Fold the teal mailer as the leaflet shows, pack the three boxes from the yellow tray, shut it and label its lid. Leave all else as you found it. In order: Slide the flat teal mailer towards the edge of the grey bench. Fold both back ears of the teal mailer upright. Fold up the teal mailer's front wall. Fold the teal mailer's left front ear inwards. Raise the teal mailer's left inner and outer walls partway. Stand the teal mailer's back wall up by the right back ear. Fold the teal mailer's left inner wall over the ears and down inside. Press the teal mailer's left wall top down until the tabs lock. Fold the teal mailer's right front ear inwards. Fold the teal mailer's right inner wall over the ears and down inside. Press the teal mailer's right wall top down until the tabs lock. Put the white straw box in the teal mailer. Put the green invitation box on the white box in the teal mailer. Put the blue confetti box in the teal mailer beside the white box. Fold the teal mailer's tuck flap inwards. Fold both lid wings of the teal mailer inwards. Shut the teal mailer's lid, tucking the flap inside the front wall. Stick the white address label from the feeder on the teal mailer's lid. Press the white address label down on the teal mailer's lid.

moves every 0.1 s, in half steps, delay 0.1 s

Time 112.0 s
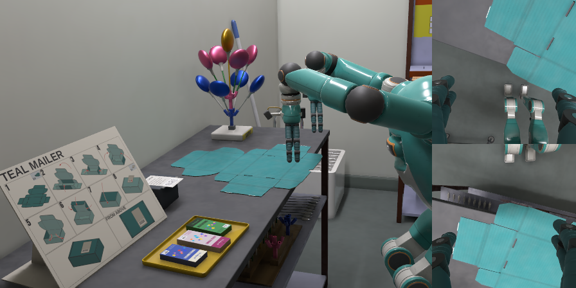C516 R582616703499600499491499400126t500425646i512574647m488574647e610572771 L548614618500600501509499600126t500575645i512426647m488426647e584568554

hold
R500494500e494508498 L500492500e494512500
R500478500e487516496 L500476500e489518501
R501462498499500502500e482516492 L500462500499500502500e488514505
R500452500e482508490 L500454500e489506509
R500458500e487500489 L500458500e491498508
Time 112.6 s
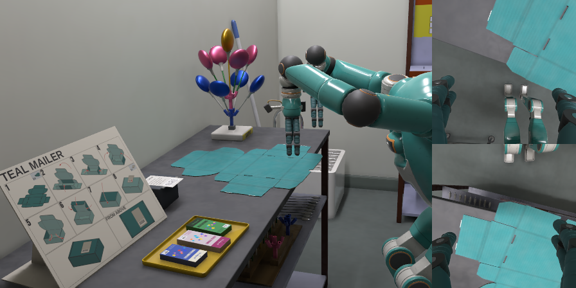C516 R582608702498600499491499400126t500425646i512574647m488574647e606574770 L548606618499600500509500600126t500575645i512426647m488426647e582570555

R500466500e488494490 L500466500e493494508
R500476500e494496492 L500476500501500498500e496496505
R500492500501500498500e492508493 L500494500e498508508
Re494512494 Le497508503
hold
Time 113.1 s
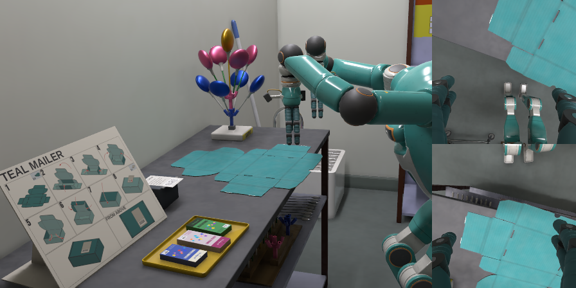C516 R582603703499600499491499400126t500425646i512574647m488574647e604575768 L548602618500600501509499600126t500575645i512426647m488426647e581570556

hold
R500500500
hold
B500503497
B499508492
B498514487
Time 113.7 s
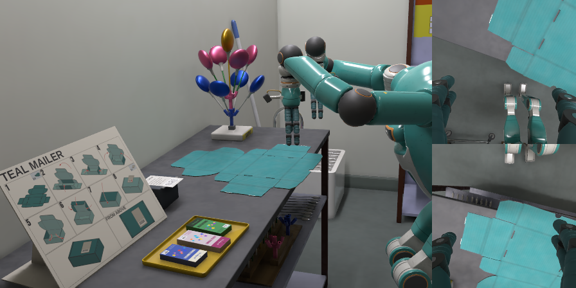C516 R583603702499600499490499401126t500425646i512574647m488574647e606575767 L548601619500600500510500599126t500575645i512426647m488426647e580570556

B498520482
B497525478
B497529474
B497532471
B497534469
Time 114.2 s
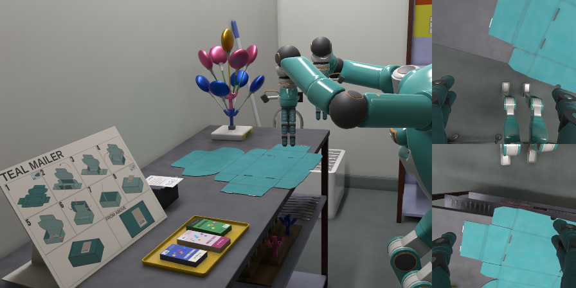C516 R588603696499600499481499402126t500425646i512574647m488574647e616575759 L545601616500600500519500598126t500575645i512426647m488426647e572570551

B497535467
B497535467
B496534469
L499500502 B496532471
B497529473
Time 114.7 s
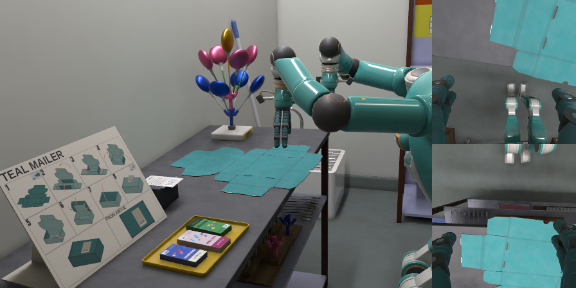C516 R594603688499600500469499405126t500425646i512574647m488574647e629575747 L542601613500600501531499595126t500575645i512426647m488426647e560570546

B498525476
B498521480
B498516486
B499510491
hold
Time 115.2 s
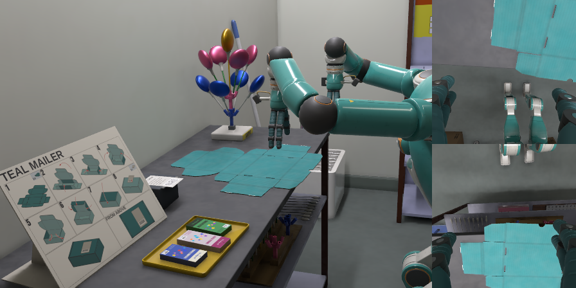C516 R596603683499600500463499407126t500425646i512574647m488574647e636575739 L539601612500600501537499593126t500575645i512426647m488426647e553570544

hold
hold
hold
hold
hold
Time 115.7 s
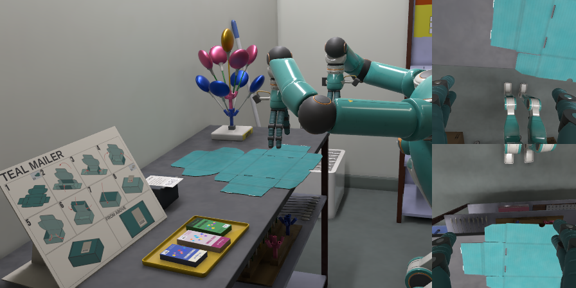C516 R596603683499600500463499407126t500425646i512574647m488574647e636575739 L539601612500600501537499593126t500575645i512426647m488426647e553570544

hold
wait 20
L503502505503500497500
L507506511506498494500
L510508516511496493500
L514508523514496490500
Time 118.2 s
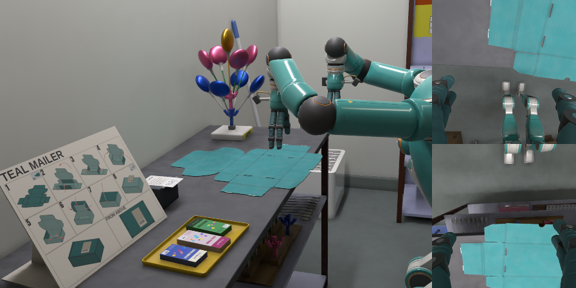C516 R596603683499600500463499407126t500425646i512574647m488574647e636575739 L540602614503600504536495593126t500575645i512426647m488426647e553572544

L518508529517496486500e500510494
L521510534520492483500e500510492
L523508539523490480500e500514492
L526502544527488475500e500518492
L527500546530486472500e500520492
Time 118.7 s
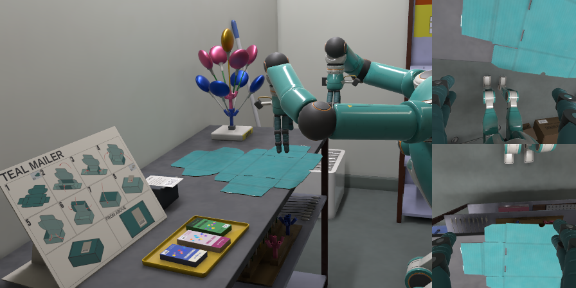C516 R596603683499600500463499407126t500425646i512574647m488574647e636575739 L546604624517596523527473592126t500575645i512426647m488426647e553575542

L529494549531482468500e501524490
L527486553532480464500e502526488
L525478554535476461500e502528488
L519470554537474457500e503530484
L509460551536470453500e505530485
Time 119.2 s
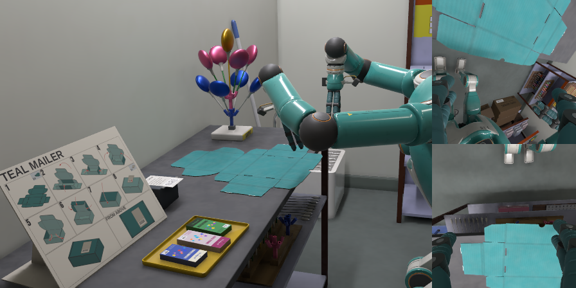C516 R596603683499600500463499407126t500425646i512574647m488574647e636575739 L554600639539574555495442581126t500575645i512426647m488426647e553582539

L497452549536466446500e505530485
L484444545537464442500e507534483
L467442538536460438500e508538482
L449438528535456436500e508532482
L430444516532454431500e511536478
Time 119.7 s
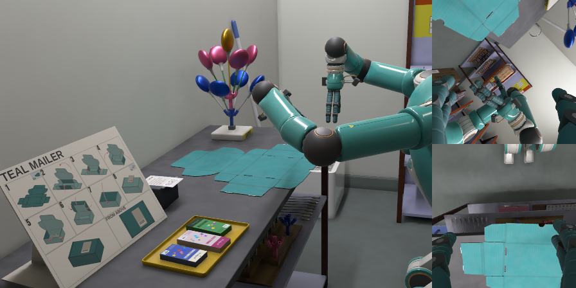C516 R596603683499600500463499407126t500425646i512574647m488574647e636575739 L550584652541526587438438548126t500575645i512426647m488426647e555591534

L411448503534452427500e513536479
L392460489532452424500e513536479
L376478474531450422500e515538478
L364500459530448419500e518538476
L359522443528446417500
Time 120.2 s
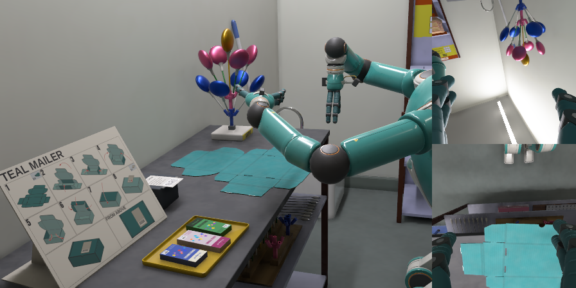C516 R596603683499600500463499407126t500425646i512574647m488574647e636575739 L520572649498482598400494497126t500575645i512426647m488426647e559600528

L360550433525446414500
L374574435526450412500
L395594446527454408500
L424600470525460407500e505538516
L456586494523468415500e497532529
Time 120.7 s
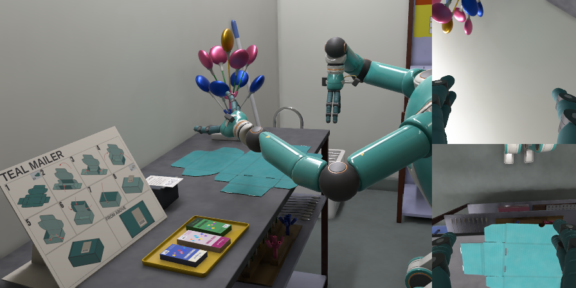C516 R596603683499600500463499407126t500425646i512574647m488574647e636575739 L485591632439489579441573465126t500575645i512426647m488426647e563610527

L483564514515478425500e492516533
L502536520508486435500e488500530
L513516519500494446500e484482524
L520510515492500453500e481468521
L524508516479504460500e480460523
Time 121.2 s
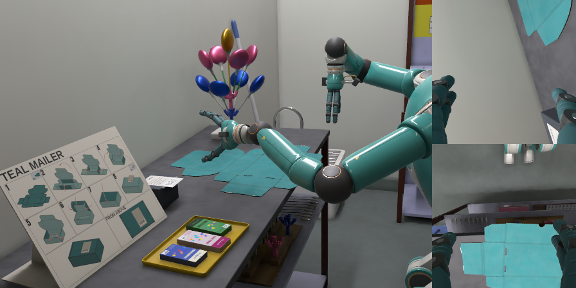C516 R596603683499600500463499407126t500425646i512574647m488574647e636575739 L483604636432525569502595467126t500575645i512426647m488426647e559609534

L527518521465512466500e477452535
L525538527451522474500e474452549
L519550531446530485500e475456559
L514552529449532495500e479460560
L511544526452534500500
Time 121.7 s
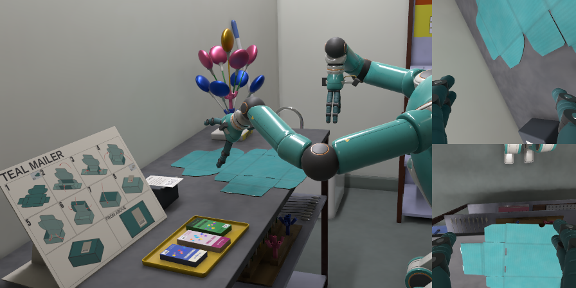C516 R596603683499600500463499407126t500425646i512574647m488574647e636575739 L490614642454565560513572432126t500575645i512426647m488426647e553597547

L510536520456534501500
L512530516460532500500e491468556
L513522512463532499500e495464551
L512514510466532500500e498466546
L511508506470530501500e499470542
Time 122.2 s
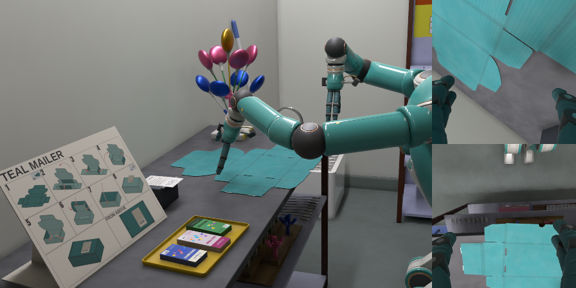C516 R596603683499600500463499407126t500425646i512574647m488574647e636575739 L493623647470585542487541409126t500575645i512426647m488426647e551588562

L511502504473526500500e500470540
L511498504477524499500e501470536
L508496500480522498500e502472532
L507494498484520499500
L507496498485516500500
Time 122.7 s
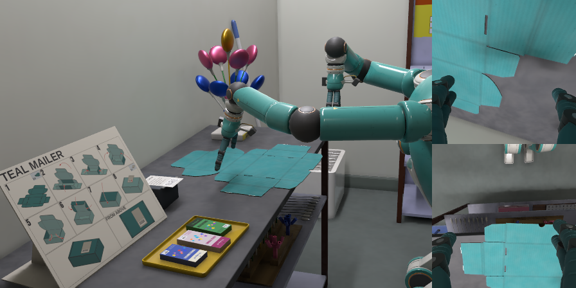C516 R596603683499600500463499407126t500425646i512574647m488574647e636575739 L496624647479594528465520408126t500575645i512426647m488426647e551581571

L504492499488512498500
L504494499492510500500
L503494499494508500500e501484509
hold
hold
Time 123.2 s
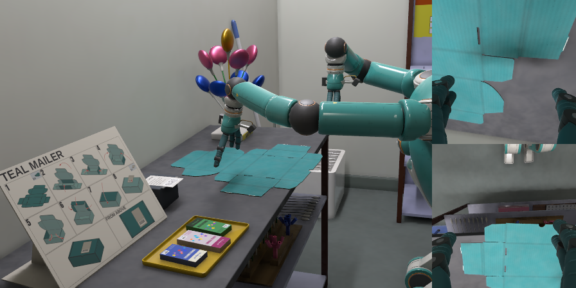C516 R596603683499600500463499407126t500425646i512574647m488574647e636575739 L497622646482596522456512411126t500575645i512426647m488426647e552577574

hold
R476514517t500502500i500498500m500498500e511492506 L501506503t500497500i500503500m500503500
R450528532499502502500t500506502i500496501m500496501e517484507 L503510503t500494503i500505502m500505502
R439532540t500503500i500497500m500497500e511480504 L503514505497500501500t500497500i500503500m500503500
R439532542499502502500t500506502i500495502m500495502e504492501 L503514503t500494502i500505502m500505502
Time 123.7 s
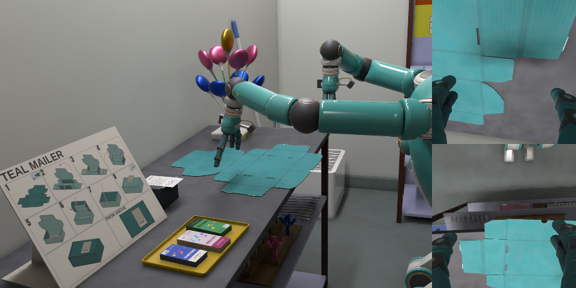C516 R589607688498600499462499407126t500428646i512571647m488571647e638573740 L498623647482596522456512411125t500572647i512429647m488429647e552578575

R439532542499504502500t500517504i500486504m500486504e494510498 L503512503t500483503i500513503m500513503
R439534540t500502499i500497499m500497499e490516497 L503512503498500499500t500498499i500503499m500503499
R439534542501502503500t500499498 L503514503
R439534542501502504500t500495497i500500497m500500497 L503514503497500501500t500505496i500497497m500497497
R439532540t500500498i500499498m500499498 L503512503t500500499i500501499m500501499
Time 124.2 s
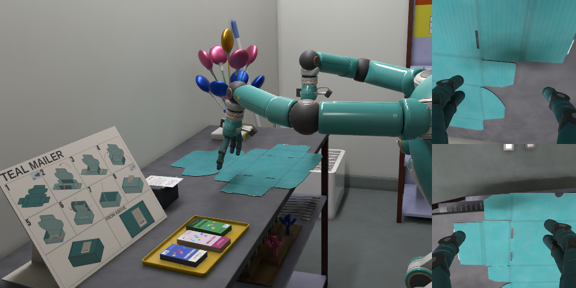C516 R572616700497600499460498408113t500434647i512565647m488565647e634576739 L499627648481596520456510411113t500566647i512435647m488435647e552580576

R439532540499502502500t500503499i500496499m500496499 L503512505t500497499i500504499m500504499
R439534540499504502500t500505500i500495500m500495500 L501514503t500495500i500505500m500505500
R439534542t500505500i500494500m500494500 L501512503497500501500i500505500m500505500
R439532542501502504500i500494500m500494500 L503512503t500497500i500505500m500505500
R439532540501502504500t500506500i500495500m500495500 L503512503t500494500i500505500m500505500
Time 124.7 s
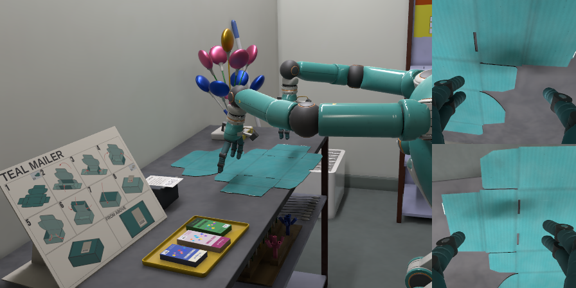C516 R555625711496600498458497409101t500439646i512558646m488558646e626581734 L499630649480596518456508411103t500561646i512441647m488441647e552581576

R447528536501504503500t500503500 L503512503t500498500i500505500m500505500
R455524530t500511501i500489501m500489501 L501512503497500501500t500494500i500505500m500505500
R461522525501502503500t500502500i500495500m500495500 L501512503t500498500i500505500m500505500
R466526523t500502499 L503516503t500497500i500504500m500504500
R466542523t500500499 L503534503t500498500
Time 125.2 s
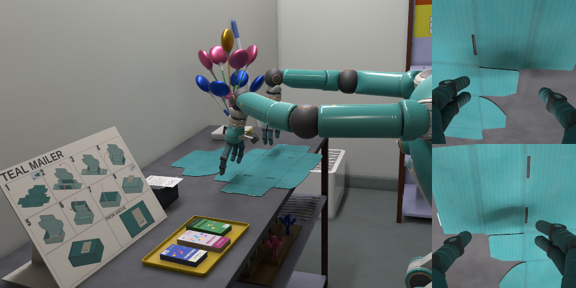C516 R542633720494600498456496410084t500447646i512549647m488549647e618584726 L500634650480596517456506411091t500556646i512448647m488448647e553583577

R466558521t500502500i500501500m500501500 L503552503t500497500
R479552512499500502500t500509500i500493500m500493500 L501548503t500496500
R492534504t500502500i500501500m500501500 L500532500t500493500i500507500m500507500
R499516502 L502514501t500498500i500501500m500501500
Rt500498500 Lt500493500i500506500m500505500
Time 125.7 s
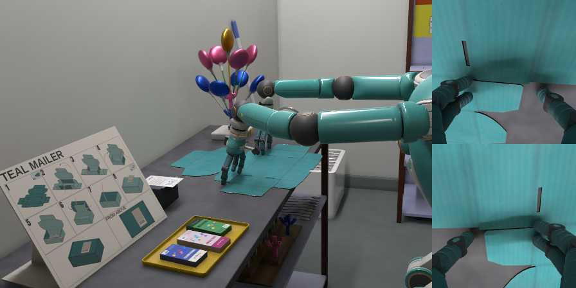C516 R536643723493600498456495410080t500451645i512548646m488547647e615589722 L500643650479596517456506411084t500552645i512450646m488452647e553588577

Rt500497500 Lt500499500i500500501m500497500
Ri500503500
R500512500t500497500i500503501
R500510500t500496500i500504501 L500512500
L502510501
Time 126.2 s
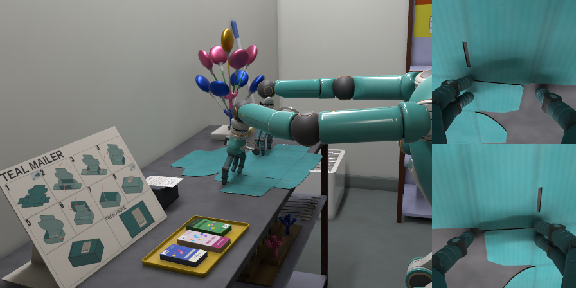C516 R536643723493600498456495410083t500449645i512548646m488550647e615589722 L500643650479596518456507411084t500551645i512450646m488450647e553588577

R502508494i500504501 L506510495
R506508489i500505500e508498509 L510510488
R513510479 L517510478i500499500
R518510468503498499500i500506500 L523510467498498499500
R521510459501496498500t500501500 L530508459498496499500
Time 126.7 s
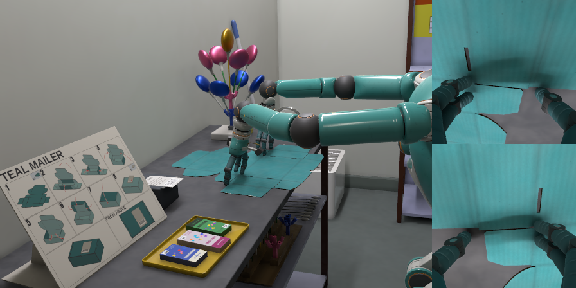C516 R538643720492600498456495410086t500446645i512548646m488550647e617588725 L504643646479596518456507410084t500551645i512449647m488450647e552588570

R525510455501494498500t500502500i500507501 L534508452498496499500
R530510451501494498500 L537508449498496499500t500499501
R531510449501494498500t500503500 L540508446499494497500i500501501e500494435
R531510449i500507500 L540508447
R530510453501496496500i500507500 L536508451499496497500i500501500
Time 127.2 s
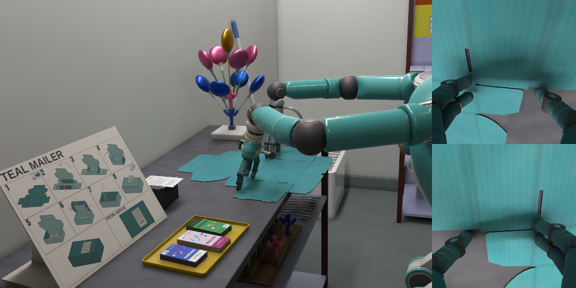C516 R545643708492600498460495409084t500448645i512549647m488550647e621590729 L513643633478596517460506409084t500551646i512449647m488450647e551587553

R526510458501496496500 L533510456499496497500i500501500
R520510464501496498500t500501501i500507500 L528510463499496497500
R515510473501496498500 L521508473i500501500
R510510480 L512508481499498497500t500500499i500501500
R508510488i500505500
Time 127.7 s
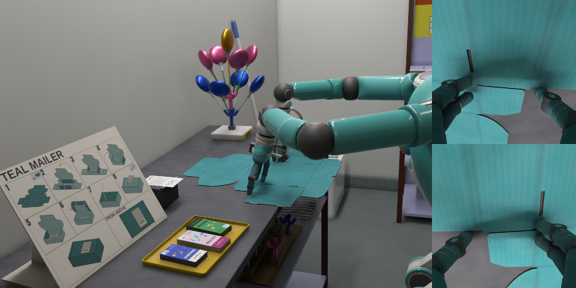C516 R549643701493600498462495407086t500448646i512551647m488550647e622590730 L520643625478596516462506408083t500550646i512450647m488450647e552586544

Rt500503500 L504508495t500501499
R504510495
Ri500504500 L501508498
hold
R502506494t500505500i500499500m500497500 L501504498t500496500i500504500m500503500
R502500494t500507500i500496500m500495500 L501498498t500488500i500510500m500509500
